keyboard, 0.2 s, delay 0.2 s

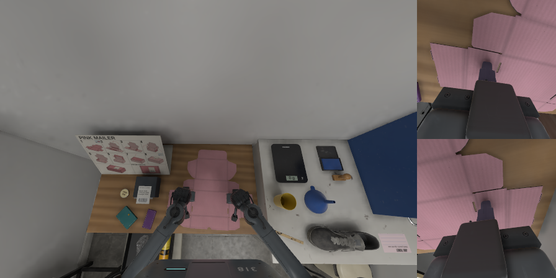R 142 932 -3, 0 100 1, 100 0 -3, 0. L -117 932 8, 0 100 1, 100 0 -3, 0. Base. Head 0 69. Camera 1747, 0 93 36, 100 0 0

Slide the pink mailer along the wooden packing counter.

R> a2 s10 L> a1 s11
